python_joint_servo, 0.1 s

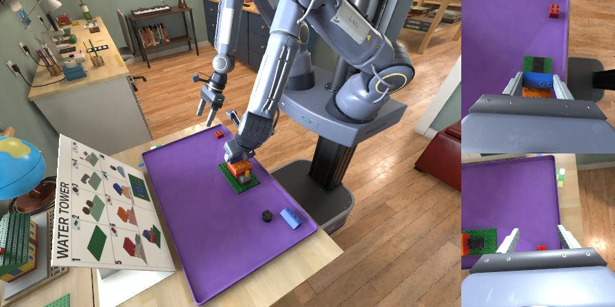R joints -14 39 -15 121 46 -14 131, 491 -188 129, 50 0 -86, 0 -100 0, 79. L joints -36 64 -48 99 73 58 41, 476 51 107, -1 -52 -85, -100 1 0, 62. Torso joints 534. Base. Camera 726 533 625, -31 -66 -69, -87 48 -7
right.servo_j([-0.241, 0.684, -0.269, 2.118, 0.804, -0.242, 2.288])
right.gripper.move(0.079)
left.servo_j([-0.620, 1.114, -0.846, 1.731, 1.269, 1.005, 0.709])
left.gripper.move(0.062)
torso.move(0.534)
base.move(0.000, 0.000, 0.000)

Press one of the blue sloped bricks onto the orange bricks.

right.servo_j([-0.249, 0.681, -0.276, 2.118, 0.810, -0.236, 2.284])
left.servo_j([-0.621, 1.118, -0.843, 1.733, 1.269, 0.992, 0.707])
left.gripper.move(0.051)
torso.move(0.533)
